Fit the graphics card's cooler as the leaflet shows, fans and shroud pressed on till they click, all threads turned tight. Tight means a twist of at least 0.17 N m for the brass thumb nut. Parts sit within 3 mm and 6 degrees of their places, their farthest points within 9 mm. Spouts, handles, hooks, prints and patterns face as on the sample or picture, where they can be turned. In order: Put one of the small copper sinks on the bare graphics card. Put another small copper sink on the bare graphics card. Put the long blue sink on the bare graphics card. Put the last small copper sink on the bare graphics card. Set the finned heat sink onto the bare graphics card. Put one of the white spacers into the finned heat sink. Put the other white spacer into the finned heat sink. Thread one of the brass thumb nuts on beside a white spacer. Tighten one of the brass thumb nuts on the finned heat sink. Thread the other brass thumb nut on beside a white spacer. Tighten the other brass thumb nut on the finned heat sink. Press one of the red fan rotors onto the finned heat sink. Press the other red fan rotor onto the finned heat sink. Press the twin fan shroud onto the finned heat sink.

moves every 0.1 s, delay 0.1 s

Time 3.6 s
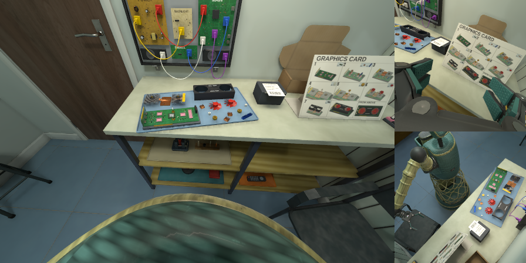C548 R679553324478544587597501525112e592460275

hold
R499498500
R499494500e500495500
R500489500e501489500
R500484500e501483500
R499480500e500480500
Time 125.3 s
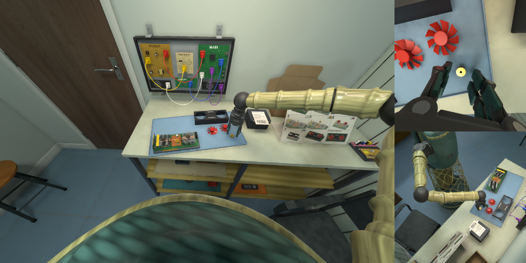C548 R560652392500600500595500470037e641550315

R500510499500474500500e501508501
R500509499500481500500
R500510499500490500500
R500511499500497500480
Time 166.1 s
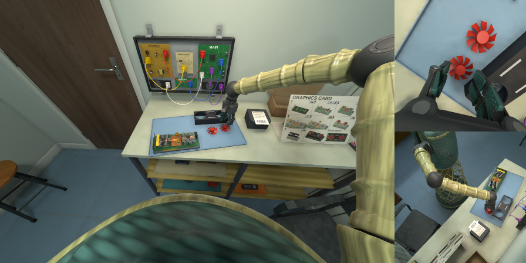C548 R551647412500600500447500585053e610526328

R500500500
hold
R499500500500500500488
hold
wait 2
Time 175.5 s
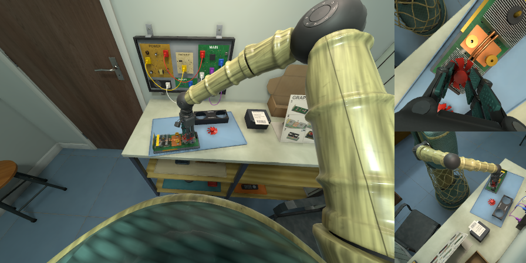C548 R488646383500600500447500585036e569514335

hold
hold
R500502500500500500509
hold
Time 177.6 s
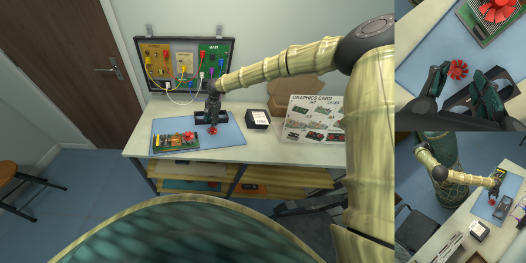C548 R526641404499600500437500577053e598522331

R504516503e500509504
R501513500e498507504
R500508500e499504502
R500505499
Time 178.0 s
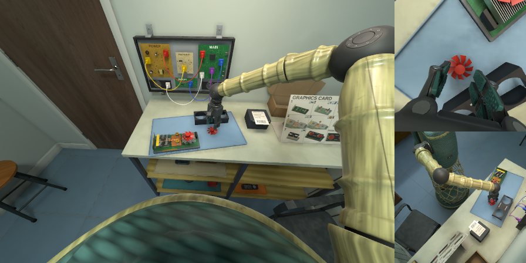C548 R528648406500600500437500577053e598525333

R499503499
hold
hold
R500500500
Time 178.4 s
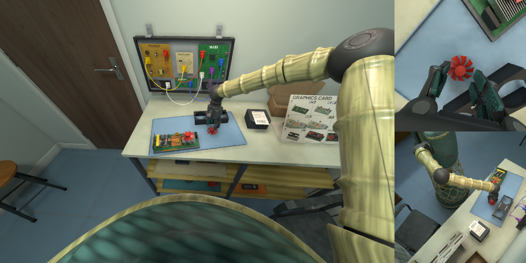C548 R528649405500600500437500577053e598525333

hold
R500501500500500500491
R500507500
R500513499500500500489
R499515499
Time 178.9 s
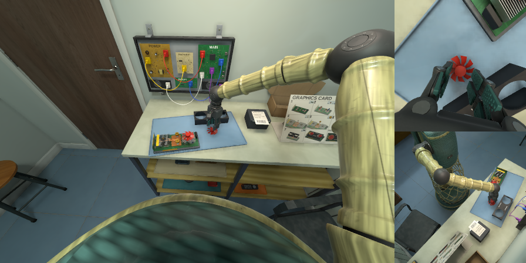C548 R528652405499600500437500577041e598527334

R500513499
R500511500e500508503
R500510500e500508503
R500506500e499504502
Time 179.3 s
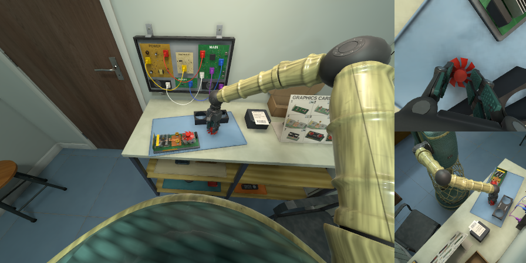C548 R528657405500600500437500577041e597530335

Re500502501
hold
R500500500500500500479
hold
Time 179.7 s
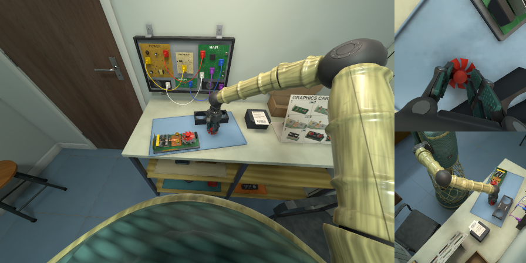C548 R528658405500600500437500577040e597531335

R500500500
hold
hold
R500499500500500500492
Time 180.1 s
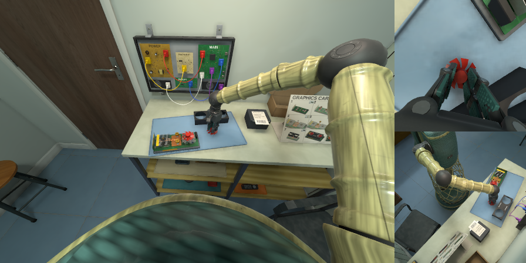C548 R528658405500600500437500577026e597531335

hold
hold
hold
R500491500
R500479499
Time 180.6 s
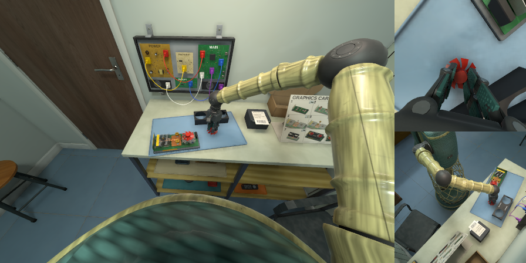C548 R528658405500600500437500577026e597530335

R497466498e503480491
R493459497e502478490
R484458495e495476491
R473462491e488477494
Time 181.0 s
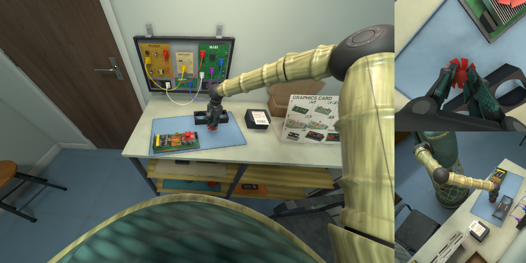C548 R526642405499600500437499578026e597520331

R462473487e480482498
R455484484e473487502
R452493483e469492505
R452498483500500500500e468495506
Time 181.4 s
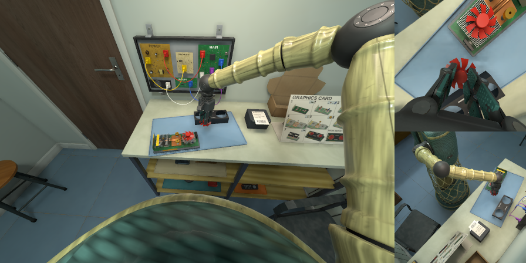C548 R509632399500600500437500578026e586513331

R452500483e467497506
R452500483e467498505
R452499483e466498505
R452500483e465499504
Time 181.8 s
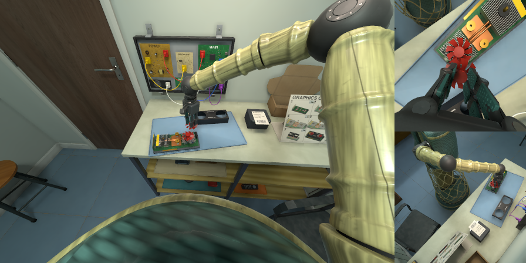C548 R488632391500600500437500577026e571512333

R451499483e464500503
R451500483e464501502
R454501483e465502502
R457504484e467504502
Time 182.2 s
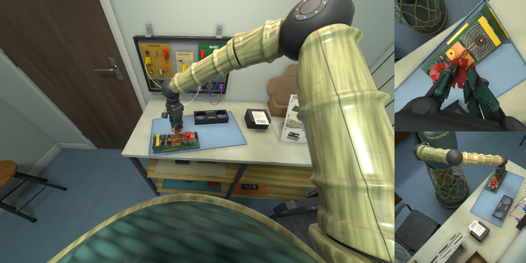C548 R467632384500600500437500578026e555512335

R464507487e471506502
R472510490e476507502
R481512493e483507502
R489513496e489508503
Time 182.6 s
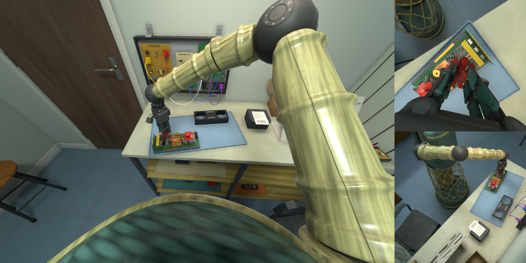C548 R452636379500600500437500577026e544515335

R496511498e494507503
R499509499e497505502
R500506500e498503501
R500504500e499502501
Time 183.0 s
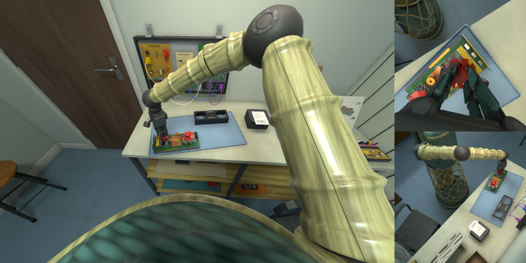C548 R450640378500600500437500577026e542517336

Re500501501
hold
hold
R501503499
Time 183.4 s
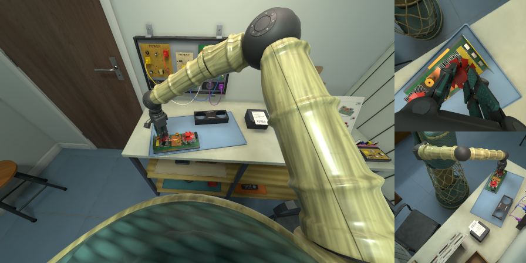C548 R450641378500600500437500577026e542518337

R501506498
R501506498
R500505499
R500506500
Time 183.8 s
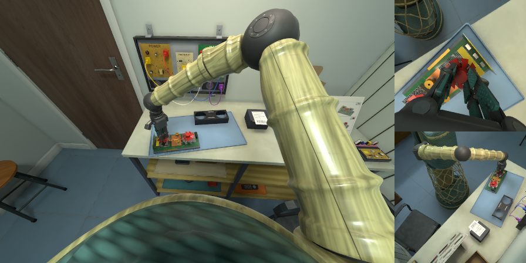C548 R451644378500600500437500577026e542519337

R500506500
R501505500500500499500
R501504500
hold
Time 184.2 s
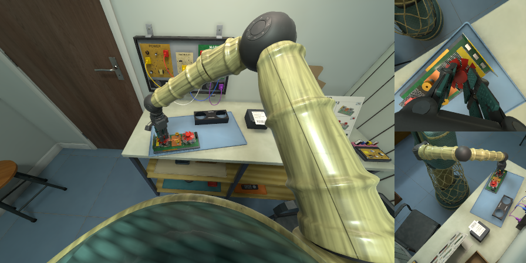C548 R450646378499600500437500578026e541519337

hold
R501506500e500505502
R500509500
R500510500
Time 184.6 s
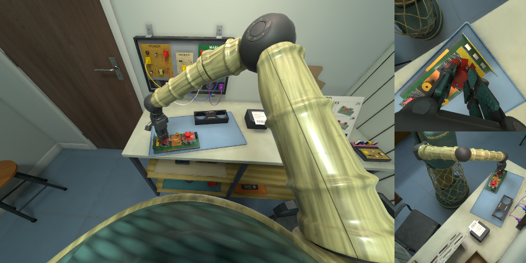C548 R450646378499600500437500578026e541520338

hold
hold
hold
R501505500
R500502500
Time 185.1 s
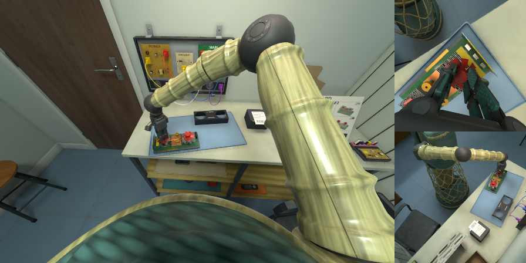C548 R450646378499600500437500578026e541520338

R500500500
R500499500
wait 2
R500501500
R500503500
hold
